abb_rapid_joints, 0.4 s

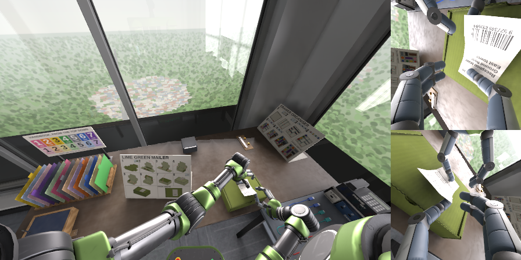R joints 55 -14 111 37 -107 -40, 411 -371 113, 88 25 -41, 48 -47 74, 15, tips 0 -17 146, 12 15 146, -12 15 146. L joints -49 38 53 5 -92 -24, 489 -335 112, 13 -66 -74, -28 70 -66, 41, tips 0 30 146, 12 -28 147, -12 -28 146. Torso joints 685. Base. Camera 116 -5 896, 73 -1 -69, -2 -100 0
T_ROB_R: MoveAbsJ [54.8,-13.9,111.0,37.4,-106.9,-39.8], vmax, fine, tool0;
T_ROB_R: g_MoveTo 15.2;
T_ROB_R: Set_thumb [0.0,-17.1,145.8];
T_ROB_R: Set_index [11.5,15.3,146.3];
T_ROB_R: Set_middle [-11.5,15.1,146.3];
T_ROB_L: MoveAbsJ [-49.0,38.3,53.0,5.5,-91.6,-23.8], vmax, fine, tool0;
T_ROB_L: g_MoveTo 40.5;
T_ROB_L: Set_thumb [0.0,30.0,146.1];
T_ROB_L: Set_index [11.5,-27.7,146.7];
T_ROB_L: Set_middle [-11.5,-27.5,146.5];
Set_torso [684.8];
Set_base [0.0,0.0,0.0];

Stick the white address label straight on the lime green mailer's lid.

T_ROB_R: MoveAbsJ [54.6,-13.2,110.4,37.4,-107.0,-39.6], vmax, fine, tool0;
T_ROB_R: Set_thumb [0.0,-17.0,145.9];
T_ROB_R: Set_index [11.5,14.8,146.2];
T_ROB_R: Set_middle [-11.5,14.6,145.9];
T_ROB_L: MoveAbsJ [-49.0,38.1,53.6,5.5,-92.1,-23.8], vmax, fine, tool0;
T_ROB_L: g_MoveTo 45.4;
T_ROB_L: Set_thumb [0.0,35.3,147.0];
T_ROB_L: Set_index [11.5,-27.3,146.2];
T_ROB_L: Set_middle [-11.5,-27.1,146.4];
Set_base [0.0,0.1,0.0];
